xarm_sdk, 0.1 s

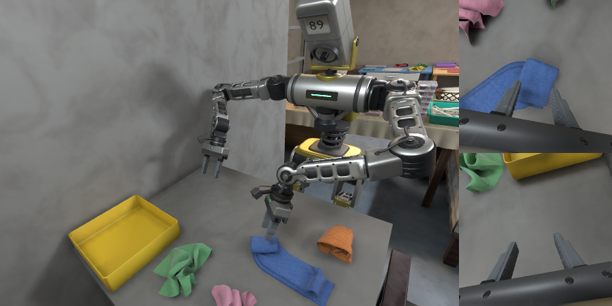R 436 -311 135, 50 4 -86, 7 -100 0, 60. L 504 26 76, 32 -16 -93, -69 -71 -12, 48. Base. Camera 943 330 637, -63 -63 -45, -68 73 -8
right.set_servo_cartesian([435.6, -311.3, 135.3, -180.0, -30.1, 4.1])
right.set_gripper_position(461)
left.set_servo_cartesian([504.3, 25.7, 76.3, -172.6, -19.8, -46.7])
left.set_gripper_position(372)
base.move(0.0, 0.0, 0.0)

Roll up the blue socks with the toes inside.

right.set_servo_cartesian([435.7, -310.9, 135.5, -180.0, -30.1, 4.1])
left.set_servo_cartesian([500.8, 23.3, 73.3, -171.6, -19.7, -47.5])
